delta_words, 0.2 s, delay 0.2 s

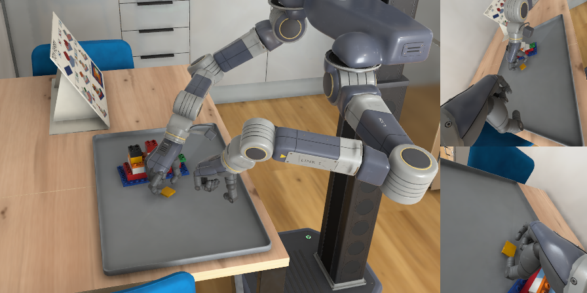R -129 890 1166, 0 100 0, -61 0 -79, 26, tips 16 18 107, 16 75 107, 6 43 74, -10 40 66, -22 39 60. L 9 765 982, 0 100 0, 76 0 -65, 26, tips 16 -19 106, 16 -75 107, 7 -43 74, -10 -40 66, -21 -40 59. Base. Camera 907, 1 54 84, 100 -2 0

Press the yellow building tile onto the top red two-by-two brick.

R down 19 tipaway 0t500499500i500500500m500500500r500500500l500500500 L right 0 tipaway 0 close 1t500500500i500500500m500500499r500500500l499500500
